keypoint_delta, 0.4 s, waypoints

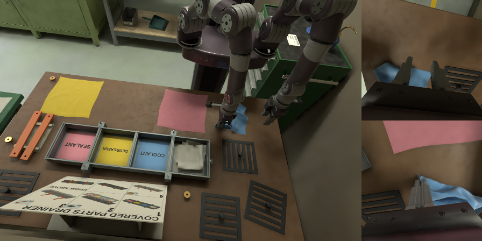R 266 781 474, 1 100 -1, 9 0 100, 2. L 481 721 482, 0 100 0, -8 0 -100, 43. Base. Camera 812, 7 85 53, 100 -8 0

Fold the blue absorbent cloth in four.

R501500500500501504500501495 L472511493499500505501500496 B500500500
